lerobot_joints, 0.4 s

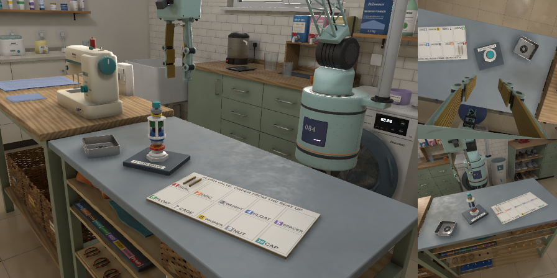R joints 6 33 90 0 57 -9, 836 -87 293, 0 0 -100, 6 -100 0, 70. Torso joints 147. Camera 1529 843 477, -63 -70 -33, -75 66 3
{"j1.pos": 6.2, "j2.pos": 32.8, "j3.pos": 89.8, "j4.pos": -0.1, "j5.pos": 57.3, "j6.pos": -9.3, "grip.pos": 40, "t1.pos": 147.1}

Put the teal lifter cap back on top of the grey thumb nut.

{"done": true}
